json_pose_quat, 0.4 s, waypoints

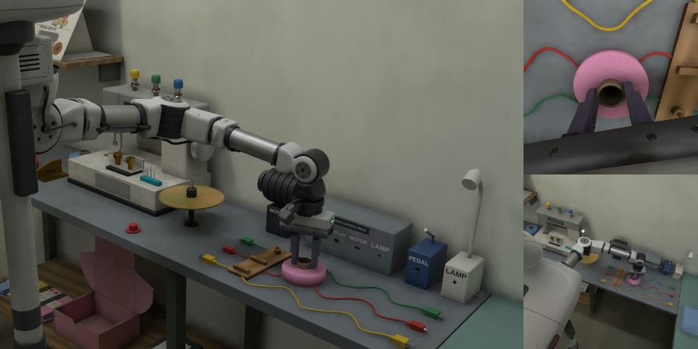R 677 -372 43, 1 -1 -100, -24 97 -1, 35. Base. Camera -464 -1099 708, 75 57 -33, 61 -79 5
{"arm": {"position": [0.677, -0.372, 0.043], "rotation": [0.003, -0.123, 0.992, -0.005], "gripper": 0.035}, "base": [0.000, 0.000, 0.000]}

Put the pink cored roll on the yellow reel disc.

{"arm": {"position": [0.677, -0.341, 0.090], "rotation": [0.003, -0.118, 0.993, -0.006], "gripper": 0.030}}
